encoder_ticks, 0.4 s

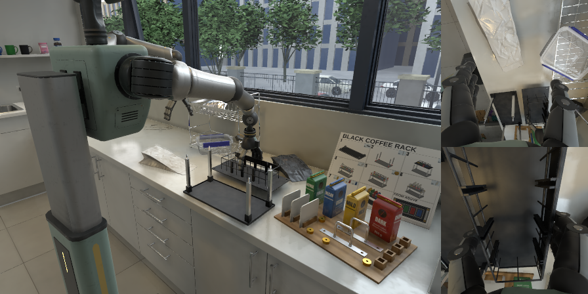R joints 80 6 -113 33 -68 13 128, 677 -160 99, 0 0 -100, 100 -9 0, 112, tips 0 -66 145, 23 64 147, 0 64 147, -23 64 147. L joints 114 32 -127 83 -69 23 -58, 613 266 303, 0 0 -100, 96 -29 0, 126, tips 0 76 145, 23 -74 147, 0 -74 147, -23 -74 147. Torso joints 865. Base. Camera -410 -877 661, 72 60 -34, 63 -77 -2
2957,2111,767,2428,1279,2201,3500,112,0,-66,145,23,64,147,0,64,147,-23,64,147,3350,2409,605,2993,1260,2310,1386,126,0,76,145,23,-74,147,0,-74,147,-23,-74,147,865,0,0,2048

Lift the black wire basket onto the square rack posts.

2962,2131,781,2466,1275,2181,3512,97,0,-44,148,23,50,149,0,49,149,-23,49,149,3350,2410,605,2994,1260,2309,1387,126,0,76,145,23,-74,147,0,-74,147,-23,-74,147,865,0,0,2048
